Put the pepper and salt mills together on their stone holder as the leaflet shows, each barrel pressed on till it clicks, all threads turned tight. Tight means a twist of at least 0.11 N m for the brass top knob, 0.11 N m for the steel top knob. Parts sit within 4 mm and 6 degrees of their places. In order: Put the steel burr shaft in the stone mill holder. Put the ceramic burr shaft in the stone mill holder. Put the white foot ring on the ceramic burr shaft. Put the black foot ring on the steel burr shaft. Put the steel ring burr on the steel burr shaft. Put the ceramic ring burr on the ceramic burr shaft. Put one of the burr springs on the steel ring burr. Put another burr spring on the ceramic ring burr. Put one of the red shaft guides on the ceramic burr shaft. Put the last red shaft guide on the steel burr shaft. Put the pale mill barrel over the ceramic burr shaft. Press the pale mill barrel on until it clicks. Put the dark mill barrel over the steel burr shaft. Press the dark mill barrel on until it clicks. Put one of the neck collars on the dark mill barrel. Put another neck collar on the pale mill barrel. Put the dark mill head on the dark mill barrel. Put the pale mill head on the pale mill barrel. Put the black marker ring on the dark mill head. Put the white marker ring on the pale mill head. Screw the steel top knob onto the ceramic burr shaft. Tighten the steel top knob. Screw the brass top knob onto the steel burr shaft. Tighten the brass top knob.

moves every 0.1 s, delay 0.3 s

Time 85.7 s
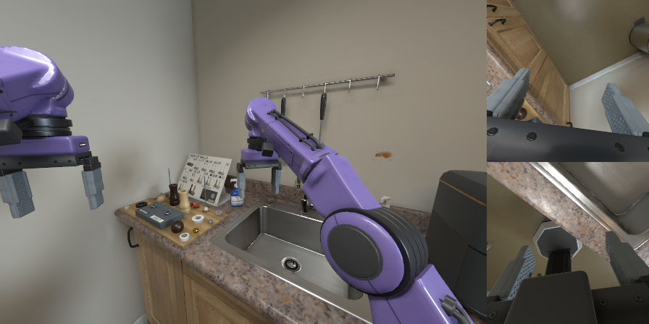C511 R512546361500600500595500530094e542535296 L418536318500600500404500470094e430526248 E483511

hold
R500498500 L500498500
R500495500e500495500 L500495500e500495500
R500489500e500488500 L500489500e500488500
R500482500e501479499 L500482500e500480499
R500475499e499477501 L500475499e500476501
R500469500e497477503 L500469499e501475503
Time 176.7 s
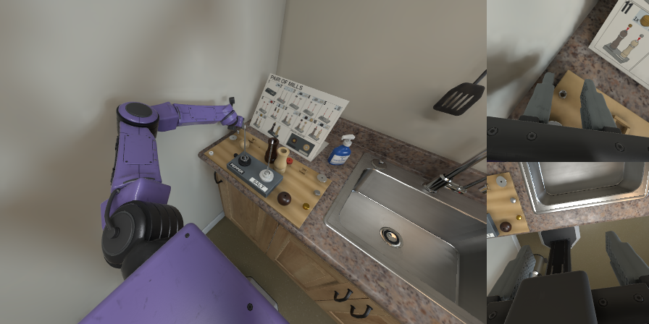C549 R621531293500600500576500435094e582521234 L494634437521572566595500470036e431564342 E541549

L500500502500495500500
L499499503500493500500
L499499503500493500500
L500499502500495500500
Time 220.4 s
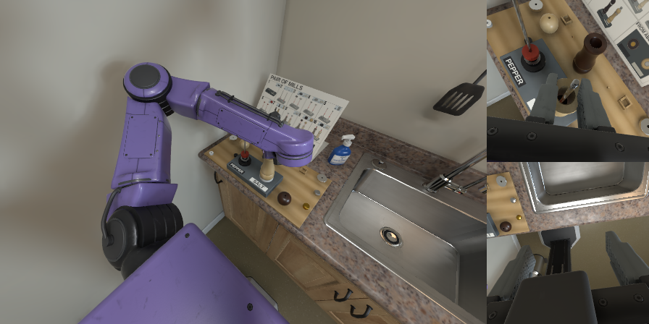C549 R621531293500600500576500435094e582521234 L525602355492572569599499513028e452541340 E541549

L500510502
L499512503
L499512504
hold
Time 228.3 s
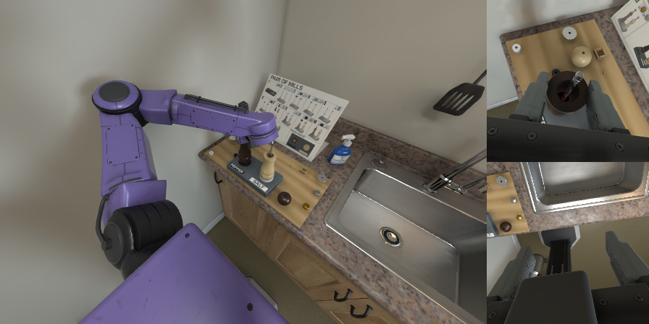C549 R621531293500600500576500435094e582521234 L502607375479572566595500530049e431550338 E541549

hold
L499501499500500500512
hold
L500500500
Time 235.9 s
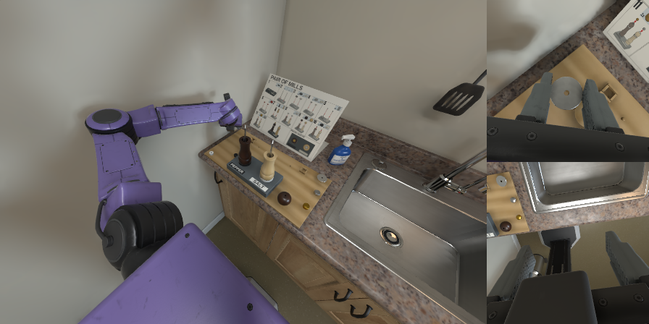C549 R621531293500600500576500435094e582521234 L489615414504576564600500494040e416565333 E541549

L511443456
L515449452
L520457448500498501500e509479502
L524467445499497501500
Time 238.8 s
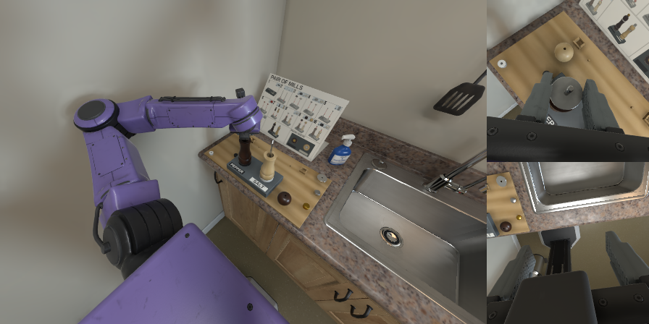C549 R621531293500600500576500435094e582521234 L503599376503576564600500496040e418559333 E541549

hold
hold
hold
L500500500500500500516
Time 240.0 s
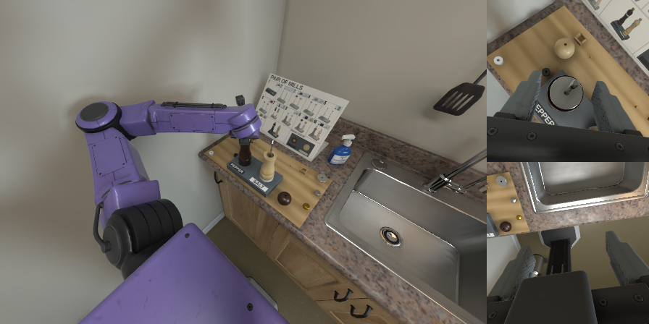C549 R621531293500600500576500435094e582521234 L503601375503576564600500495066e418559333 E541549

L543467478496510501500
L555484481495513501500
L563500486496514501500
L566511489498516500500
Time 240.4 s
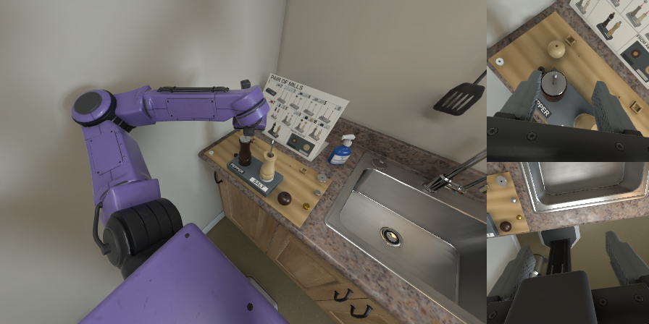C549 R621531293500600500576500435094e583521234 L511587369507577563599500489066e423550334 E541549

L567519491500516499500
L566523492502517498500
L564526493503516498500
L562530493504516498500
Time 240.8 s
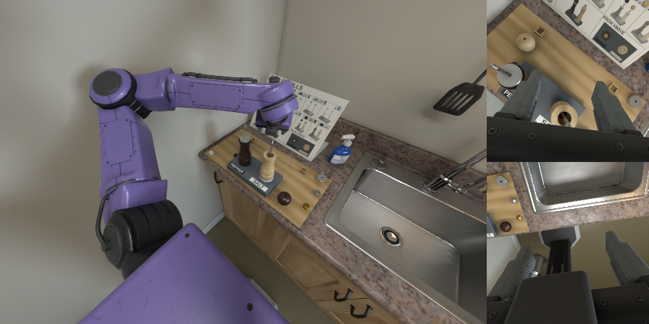C549 R621531293500600500576500435094e582521234 L531588364516579559596501473066e439542338 E541549

L560534493503516498500
L557539492502515498500
L553543491501514498500e541524509
L549548490500513499500e540526507
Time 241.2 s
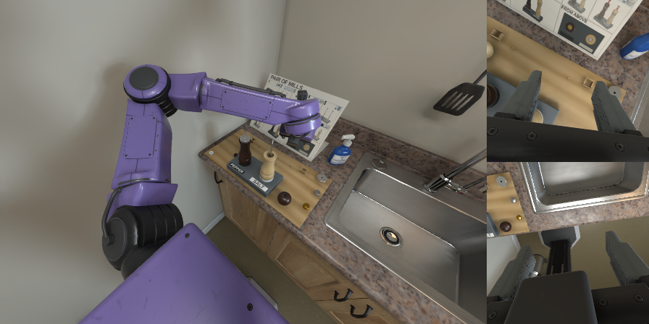C549 R621531293500600500576500435094e582521234 L552597362527577558590501456066e455543341 E541549

L545550489500512499500
L543552489499511500500
L543553490499510500500
L542550492500509500500
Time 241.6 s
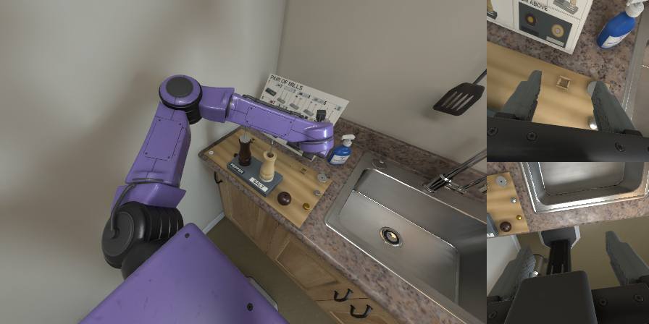C549 R621531293500600500576500435094e582521234 L569612359536577553583500444066e469551343 E541549

L541543495501508499500
L532532497501507499500
L520518499
L508508500
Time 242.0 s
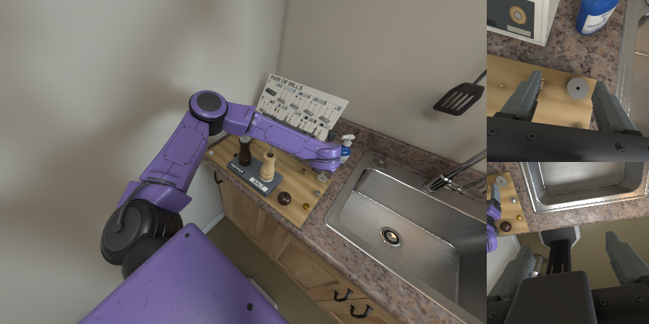C549 R621531293500600500576500435094e582521234 L583628356541577549576500435066e482560342 E541549

hold
hold
hold
hold
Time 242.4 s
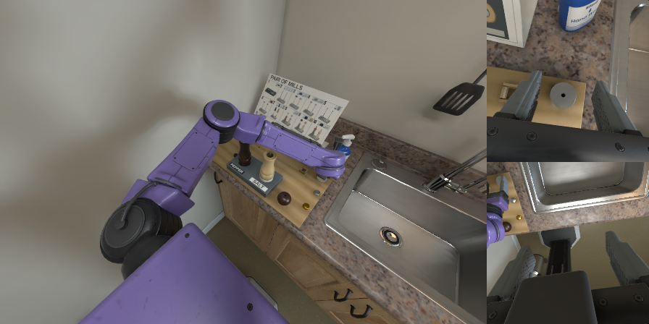C549 R621531293500600500576500435094e582521234 L588632356543577547574500432066e486563341 E541549

hold
L500509500
L500518500
L500524500
L500524500
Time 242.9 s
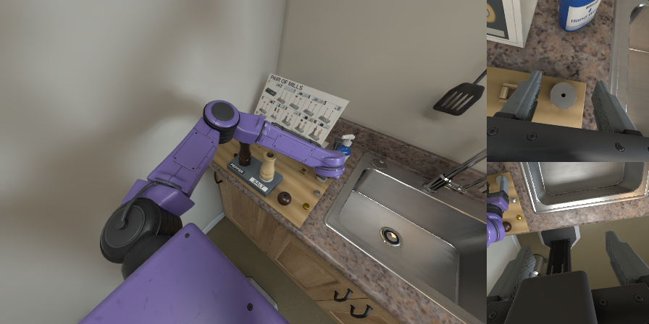C549 R621531293500600500576500435094e582521234 L588633356543577547574500432066e486563341 E541549

L500520501
L499516500
hold
hold
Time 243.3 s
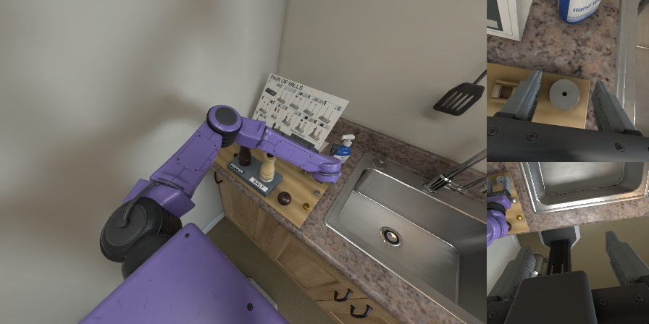C549 R621531293500600500576500435094e582521234 L588641356543577547574500432066e487567341 E541549

L500501500
hold
hold
hold
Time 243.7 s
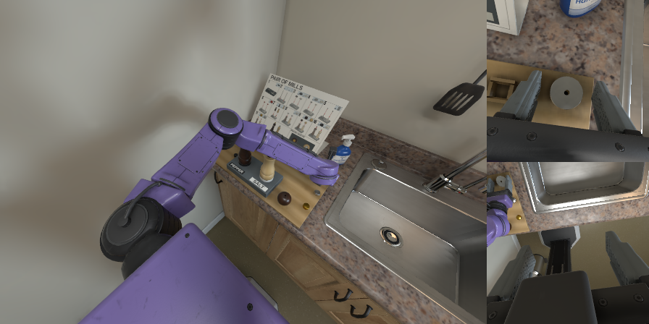C549 R621531293500600500576500435094e582521234 L588643356543577547574500432066e488569341 E541549

L500499500500500500460
L500499500500500500460
L500499500500500500460
L500500500500500500460
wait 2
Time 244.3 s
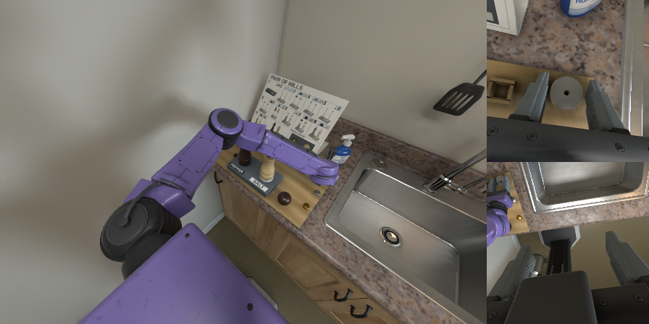C549 R621531293500600500576500435094e582521234 L588643356543577547574500432040e488569341 E541549

L497492500
L492478500
L485462500500499500500
L478450500
L470445499
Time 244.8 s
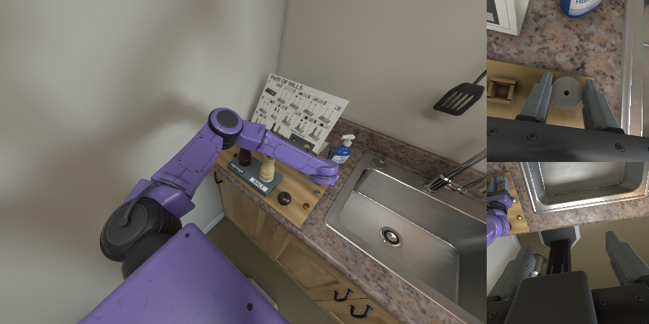C549 R621531293500600500576500435094e582521234 L587641356543577547574500432040e486567342 E541549

L464445499500498500500
L459448498
L456450498
L454452498
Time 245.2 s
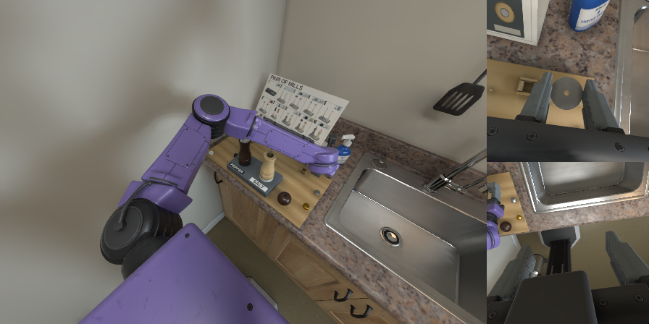C549 R621531293500600500576500435094e582521234 L579624356543576548574500433040e476557344 E541549

L452453499
L452454499
L452454500
L452454500
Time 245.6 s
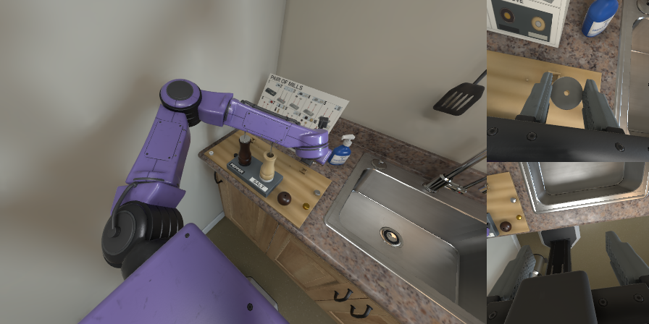C549 R621531293500600500576500435094e582521234 L564608355543576549575500434040e460550343 E541549

L451454501
L450455500
L449456499
L450467498499501501500
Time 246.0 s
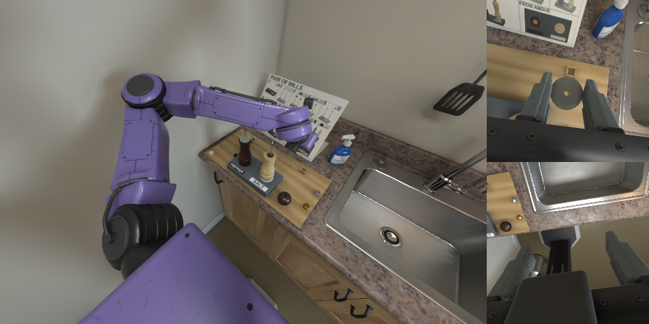C549 R621531293500600500576500435094e582521234 L549593355543576549575500434040e442547341 E541549

L454486496
L464501496500502501500
L479506497
L491504499
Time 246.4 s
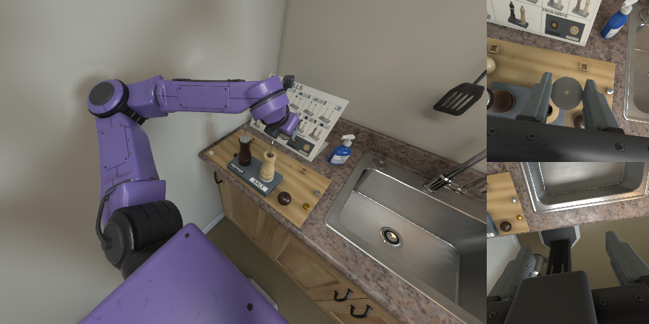C549 R621531293500600500576500435094e582521234 L533581355543576548574500433040e426551336 E541549

hold
hold
hold
L499502500
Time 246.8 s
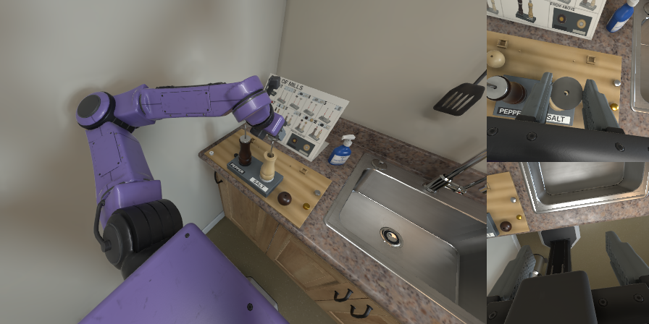C549 R621531293500600500576500435094e582521234 L527582354543576548574500432040e421555334 E541549

L499505501
L499507501
L500507500
L500505500
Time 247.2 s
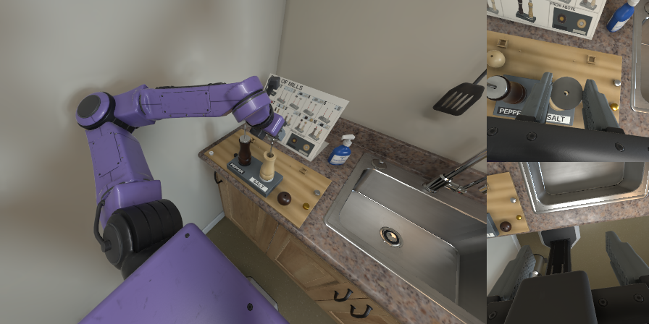C549 R621531293500600500576500435094e582521234 L527583354543577548574500432040e421555334 E541549

hold
hold
hold
L500514499
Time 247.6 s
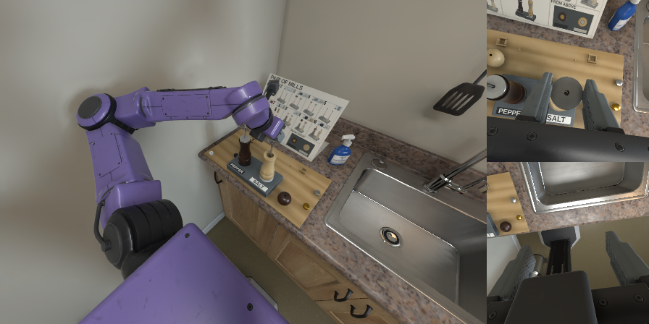C549 R621531293500600500576500435094e582521234 L527585354543577548574500432040e420556334 E541549

L500528499
L500539499
L500538500
L500531500
L500523499
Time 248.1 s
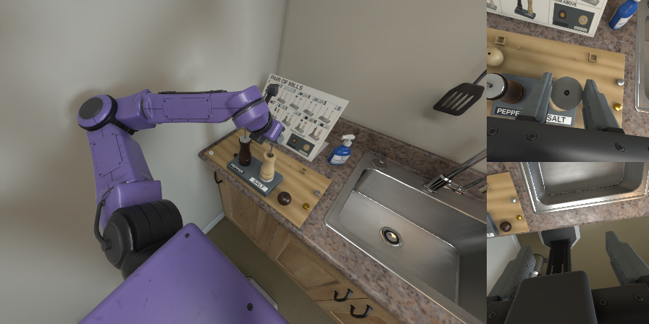C549 R621531293500600500576500435094e582521234 L527590354543577548574500432040e420558335 E541549

L500517499
L500514499
L500509500
L500505500
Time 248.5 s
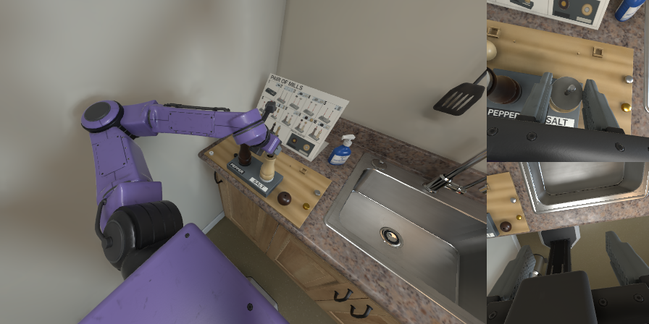C549 R621531293500600500576500435094e582521234 L527600354543577548574500432040e420560335 E541549

hold
hold
L500500500499500500516
hold
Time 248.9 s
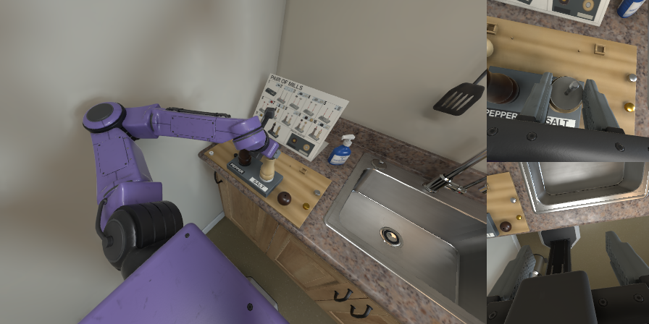C549 R621531293500600500576500435094e582521234 L527603354543576548574500432040e420561335 E541549

L500500500
hold
L499497499500499500515
L498484497500496501500
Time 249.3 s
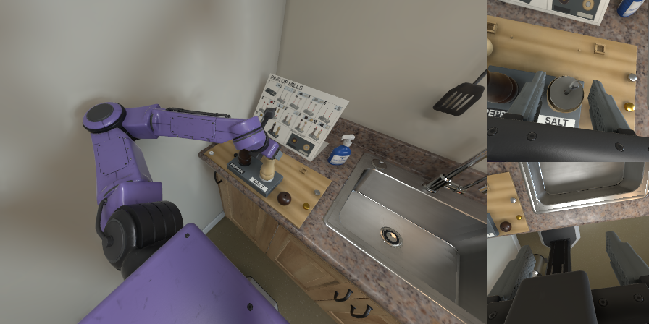C549 R621531293500600500576500435094e582521234 L527603354543577547574500432056e419561335 E541549

L497470492499492501500
L499462480497487503500
L503465466495483504500
L513481455495481504500e548456508
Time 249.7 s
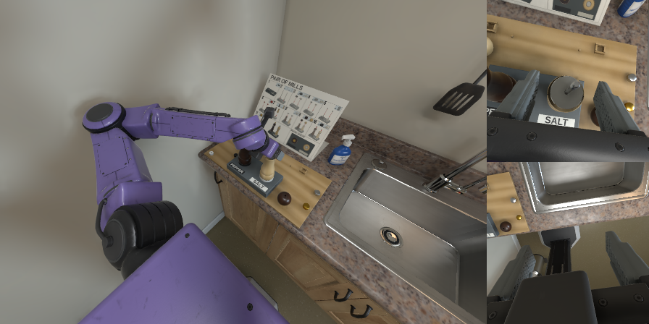C549 R621531293500600500576500435094e582521234 L527601354542577548575500434071e420559335 E541549

L522501452496482503500
L529524460499482501500
L532541473502483499500
L529554485503483498500
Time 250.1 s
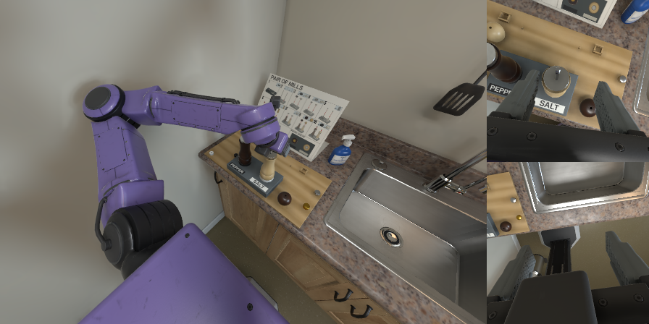C549 R621531293500600500576500435094e583521234 L528591343530581551586500449071e434546337 E541549

L523560493503483498500
L516564495503486498500
L510564493503490499500
L505560490503495499500
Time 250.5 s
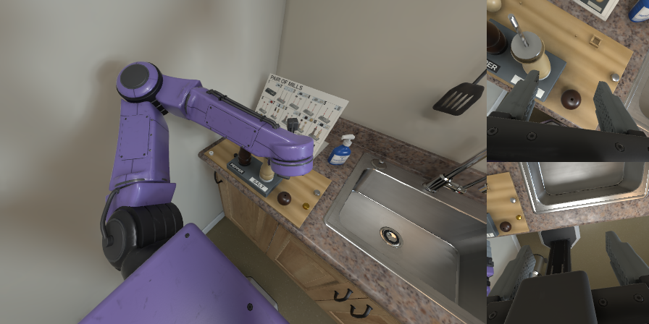C549 R621531293500600500576500435094e582521234 L538604334519580557595500468071e457541340 E541549

L501552488503498499500
L499535491
hold
L499506498
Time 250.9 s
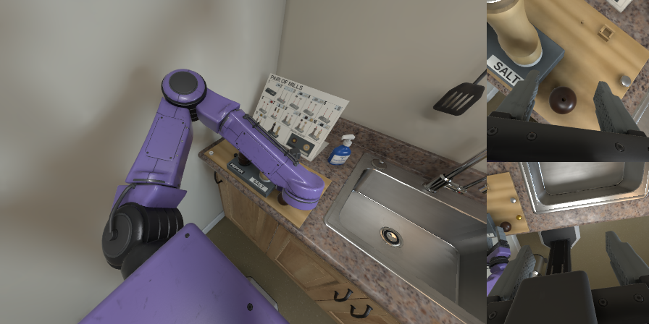C549 R621531293500600500576500435094e582521234 L542625332513577562598500479071e473548341 E541549

hold
hold
hold
L500510500
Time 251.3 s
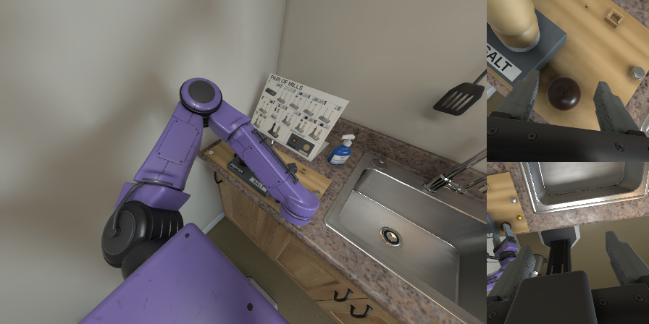C549 R621531293500600500576500435094e582521234 L541631330514576563598500479071e476550341 E541549

L500521501
L500530501
L500531501
L500526501
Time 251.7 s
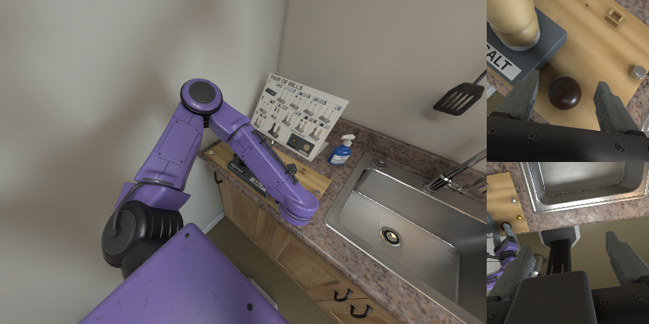C549 R621531293500600500576500435094e582521234 L541634330514577563598500479071e477551342 E541549

L500519500
L500511500
hold
hold
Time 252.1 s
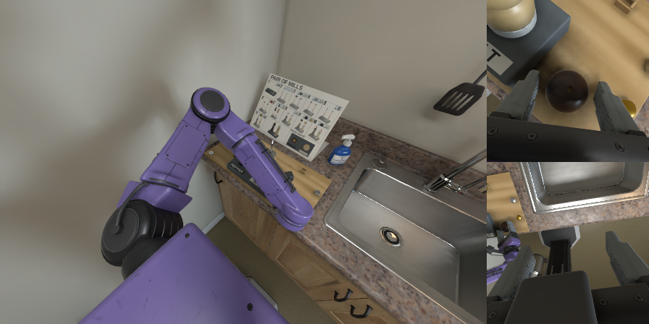C549 R621531293500600500576500435094e582521234 L541643330514577563598500479071e480556342 E541549

hold
L500500500500500500460
L500500499500500500460
L500500499500500500460
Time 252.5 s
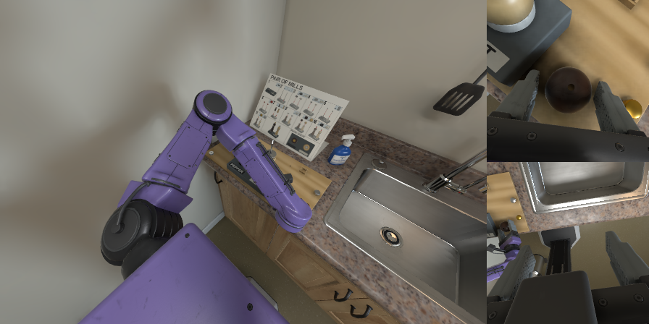C549 R621531293500600500576500435094e582521234 L541644331514577563598500479071e480557342 E541549

L500500499500500500490
L499497500500500500490
L498484501500500500490
L497467503
L495450505500499500500
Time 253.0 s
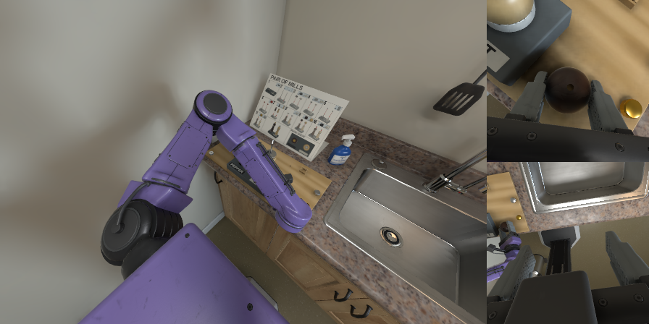C549 R621531293500600500576500435094e582521234 L541644330514577563598500479053e480557342 E541549

L493439506500498500500
L490434507500497500500
L488433508
L484434509500498500500
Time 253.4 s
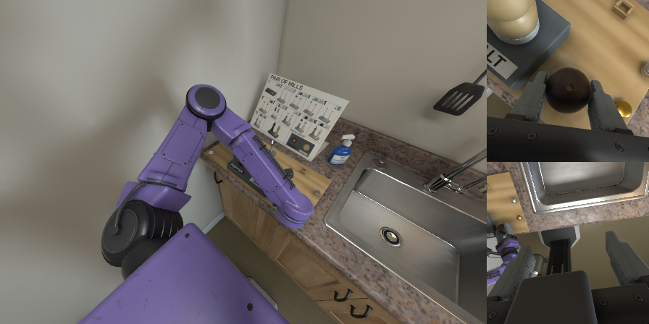C549 R621531293500600500576500435094e582521234 L540633331514577563598500479053e473550342 E541549

L480436511500498500500
L475438513
L470440515
L465444519
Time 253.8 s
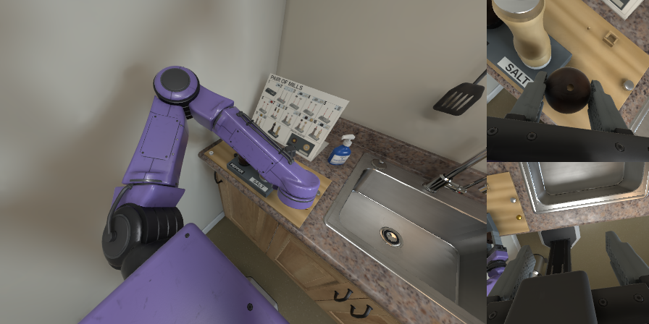C549 R621531293500600500576500435094e582521234 L536612334512577563598499481053e459540340 E541549

L461449524
L460456531
L460463539500500501500
L462471547
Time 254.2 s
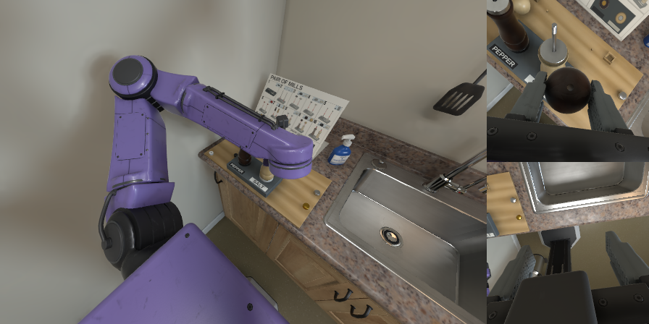C549 R621531293500600500576500435094e582521234 L526592339512577563598499482053e440538336 E541549

L464478554501501501500
L467487558
L470497560501501500500
L477511553501501500500
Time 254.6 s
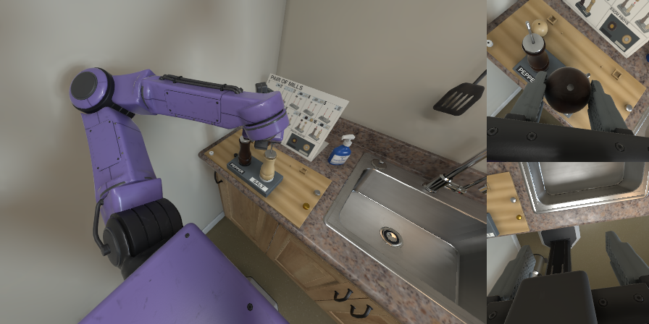C549 R621531293500600500576500435094e582521234 L514580352512577562598499481053e423546332 E541549

L484521543501502500500
L491520527
L496513514500501501500
hold
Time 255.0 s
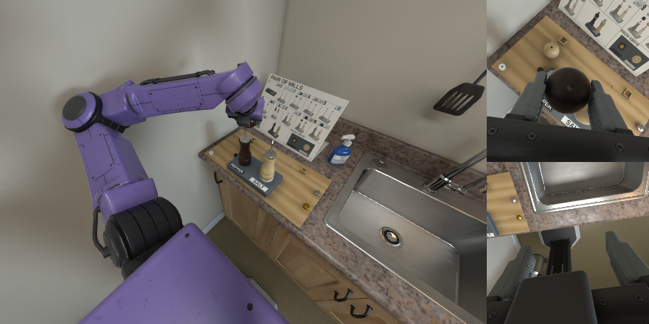C549 R621531293500600500576500435094e582521234 L505579370514577562598499480053e415557331 E541549

L500501500
hold
hold
L500502500
